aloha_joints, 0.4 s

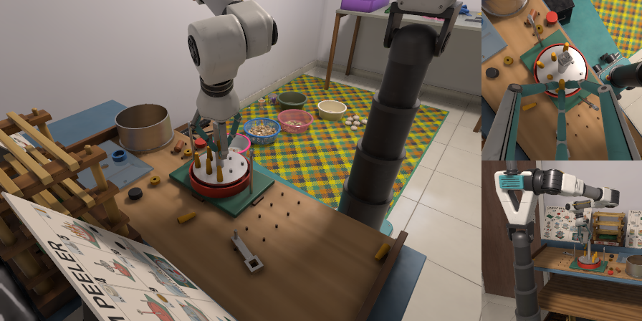R joints 67 44 -94 107 74 -95 -49, 453 -254 154, -24 -26 -94, -44 89 -13, 9, tips 0 -12 198, 11 6 199, -8 4 198. Torso joints 540. Base. Camera 866 172 567, -60 -53 -60, -65 76 -2
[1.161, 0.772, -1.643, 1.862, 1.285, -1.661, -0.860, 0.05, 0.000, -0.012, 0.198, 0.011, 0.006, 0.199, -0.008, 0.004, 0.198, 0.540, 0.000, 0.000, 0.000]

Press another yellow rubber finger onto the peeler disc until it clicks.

[1.139, 0.528, -1.790, 1.616, 1.339, -1.805, -0.762, 0.00, 0.000, -0.006, 0.197, 0.004, -0.002, 0.196, -0.007, 0.003, 0.198, 0.540, 0.000, 0.000, 0.001]
